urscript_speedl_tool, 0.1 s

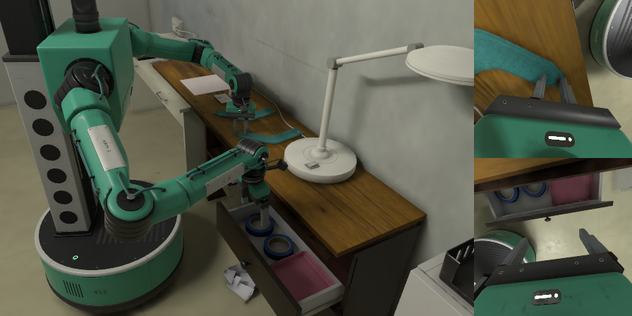R 65 776 905, 8 100 4, 47 0 -88, 106. L 27 774 1381, 1 100 0, -100 1 8, 28. Camera 1080, 1 55 84, 100 -2 0

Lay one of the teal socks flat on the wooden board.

speedl(in_tool([0.000, 0.000, 0.000, 0.00, 0.00, 0.00]), a=5) # right
rq_move(9) # right
speedl(in_tool([-0.003, -0.001, 0.004, 0.00, 0.00, 0.00]), a=5) # left
rq_move(213) # left
